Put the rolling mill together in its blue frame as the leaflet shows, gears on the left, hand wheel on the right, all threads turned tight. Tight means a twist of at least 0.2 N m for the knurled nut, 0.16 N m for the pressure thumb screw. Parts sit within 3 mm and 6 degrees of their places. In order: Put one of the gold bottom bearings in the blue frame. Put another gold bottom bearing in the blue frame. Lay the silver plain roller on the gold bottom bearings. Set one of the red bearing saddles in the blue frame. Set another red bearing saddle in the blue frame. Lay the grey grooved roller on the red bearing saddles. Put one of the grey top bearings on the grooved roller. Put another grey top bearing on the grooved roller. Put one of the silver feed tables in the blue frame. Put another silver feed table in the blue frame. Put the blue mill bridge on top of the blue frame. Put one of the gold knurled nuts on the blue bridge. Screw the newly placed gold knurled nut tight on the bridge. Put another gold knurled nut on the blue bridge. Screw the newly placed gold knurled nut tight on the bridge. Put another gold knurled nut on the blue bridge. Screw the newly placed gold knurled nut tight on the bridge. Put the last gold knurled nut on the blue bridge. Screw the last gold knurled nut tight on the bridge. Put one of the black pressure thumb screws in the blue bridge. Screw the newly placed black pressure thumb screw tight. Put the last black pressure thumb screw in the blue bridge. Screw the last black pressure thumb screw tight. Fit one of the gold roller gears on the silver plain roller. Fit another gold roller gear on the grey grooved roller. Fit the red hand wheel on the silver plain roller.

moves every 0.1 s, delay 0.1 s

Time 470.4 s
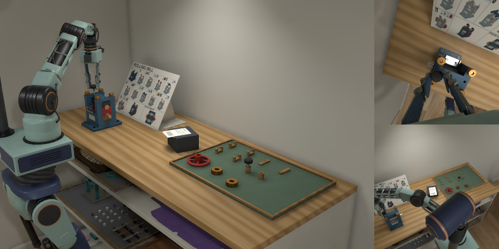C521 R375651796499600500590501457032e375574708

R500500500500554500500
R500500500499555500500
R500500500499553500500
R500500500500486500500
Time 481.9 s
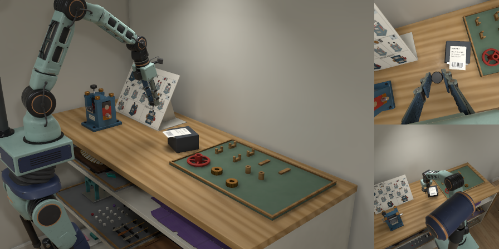C521 R452649728520596520568501427032e389538655

R451490539501489500500
R452490539501489500500
R452490539501489500500
R452490539501489499500
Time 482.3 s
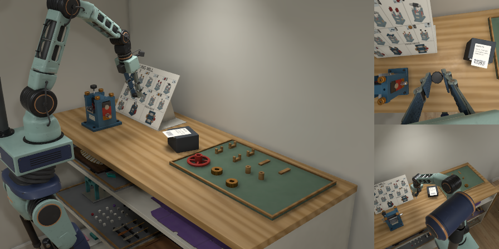C521 R431644745517595524579501439032e384538659

R451491540502489499500
R451491539502489499500
R452491538502489500500
R454491537502490500500
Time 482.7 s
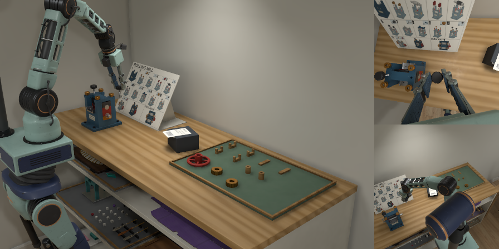C521 R409640762515595529588500453032e380539665

R459496533502491499500
R467502526501493499500
R481509515501496500500
R492513507501498500500
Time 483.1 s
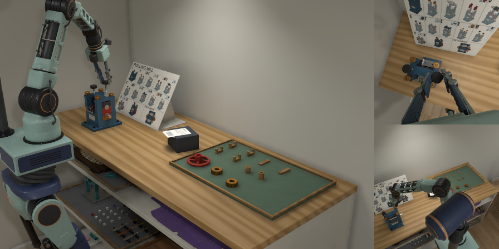C521 R393639775512594531593500464032e378542672

R499512501
R500507500
R500503500
hold
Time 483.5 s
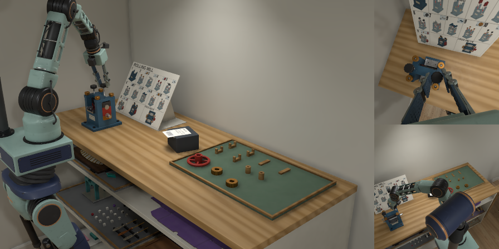C521 R392644776512594532594500465032e379543674

hold
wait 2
R500503499
R500506498501501500500
R500507498
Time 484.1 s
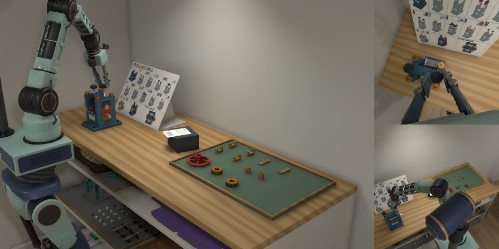C521 R392645776512594532594500465032e379543674

R500506499
R501507500
R500507500
R500506500
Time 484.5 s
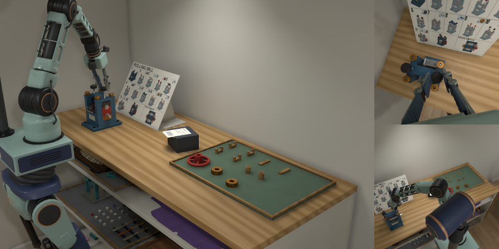C521 R392648776512594533593500464032e379543674

R500505500
R500503500
hold
hold
R500501500500500500510
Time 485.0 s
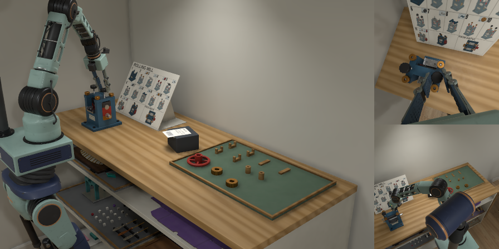C521 R392649776512594533593501464032e379543675

hold
hold
hold
hold
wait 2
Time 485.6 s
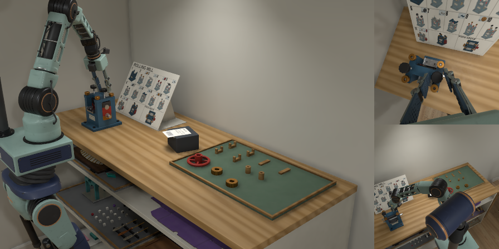C521 R392650776512594533593501464043e379544675

hold
R500500500498500501500
R501499501496500502500
R501499501492500503500e511510512
R501500501486500505500
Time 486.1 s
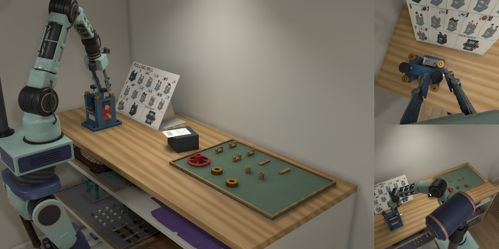C521 R392649776510595529593501464043e382546678

R501501500483500506500
R500502501484500506500
R499502500488500504500
R499502499492500503500
